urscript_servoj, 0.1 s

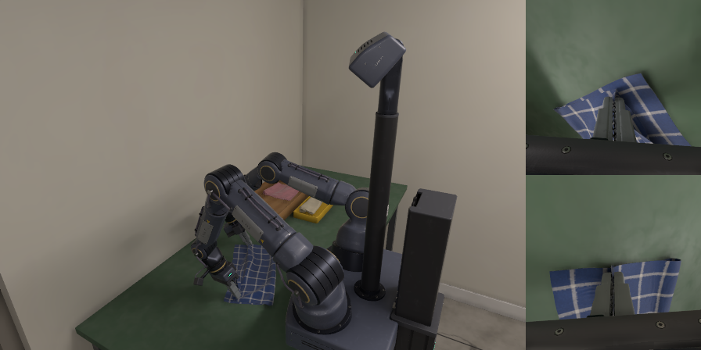R joints -9 78 -25 53 -5 76 61, 544 -215 23, -40 -18 -90, -74 -51 43, 2. L joints -19 66 -18 91 15 51 74, 410 71 22, -40 -18 -90, 89 -31 -33, 1. Torso joints 582. Base. Camera -215 876 922, 48 -78 -40, -86 -51 -4
servoj([-0.1627, 1.3608, -0.4345, 0.9227, -0.0897, 1.3278, 1.0667]) # right
rq_move(250) # right
servoj([-0.3328, 1.1482, -0.3180, 1.5804, 0.2626, 0.8858, 1.2834]) # left
rq_move(252) # left
set_torso([0.582])
set_base([0.000, 0.000, 0.0000])

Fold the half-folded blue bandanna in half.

servoj([-0.1629, 1.3599, -0.4346, 0.9244, -0.0899, 1.3263, 1.0665]) # right
rq_move(246) # right
servoj([-0.3344, 1.1490, -0.3186, 1.5793, 0.2627, 0.8874, 1.2856]) # left
rq_move(255) # left
